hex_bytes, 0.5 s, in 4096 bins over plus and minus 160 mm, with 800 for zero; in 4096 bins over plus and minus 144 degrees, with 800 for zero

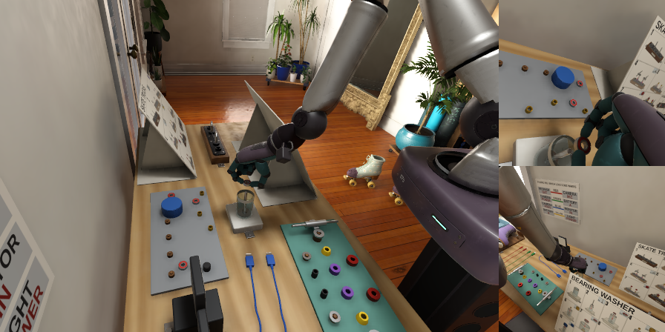R 28 435 557, -4 100 1, -95 -4 31, 9, tips 18 30 107, 18 62 108, 6 45 64, -10 42 57, -22 42 52. Base. Camera 562, 4 56 83, 100 -8 0

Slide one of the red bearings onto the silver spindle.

7FB7FF9748097F7800FFF800800800800800800800800800800800800800800800800800800
